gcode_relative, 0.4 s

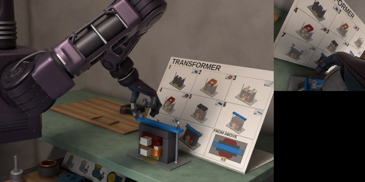R 451 -6 123, 0 1 -100, 97 -25 0, 39, tips 12 14 105, 20 64 105, 5 65 105, -9 34 55, -18 33 49. Base. Camera -156 -1007 454, 49 84 -22, 87 -50 1

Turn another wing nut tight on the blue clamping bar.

G91 G1 X19.2 Y11.5 Z0.3 A0.0 B0.0 C0.0 S38.6
M100 (ring) 0.0 -0.5 1.0
